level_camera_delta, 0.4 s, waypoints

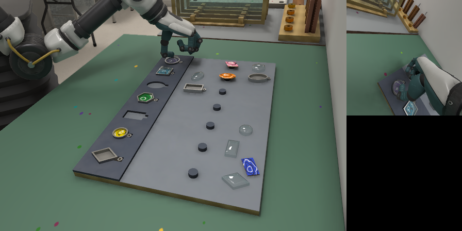R -4 354 766, 0 100 0, 98 0 20, 24, tips 16 20 107, 17 74 108, 7 43 74, -10 40 66, -21 39 59. Base. Camera 380, -5 59 81, 100 8 0

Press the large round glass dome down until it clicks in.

R499515500500500500501i499499500m500500499l501500500 B500500500
